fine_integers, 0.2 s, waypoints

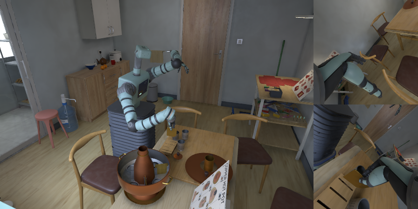R 488 -289 903, 0 0 -100, 0 100 0, 0, tips 12 32 104, 16 42 105, 3 44 105. L 350 446 1127, 0 0 -100, -100 9 0, 81, tips 13 10 103, 18 -89 104, 3 -90 105. Base. Camera 876 -1447 1658, -36 83 -42, 92 39 -1
48762,-28899,90302,8,31396,20,0,1210,3166,10442,1640,4161,10514,307,4388,10474,34955,44594,112740,-21202,23143,19,8060,1271,1037,10330,1783,-8903,10426,342,-8952,10525,0,0,0

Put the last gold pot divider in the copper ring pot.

48465,-30629,94250,1414,31386,5,0,1392,4589,9927,1654,3527,10158,340,4153,10295,34983,44606,112735,-21197,23136,14,8060,1270,1037,10330,1783,-8903,10426,342,-8952,10525,-11,4,0
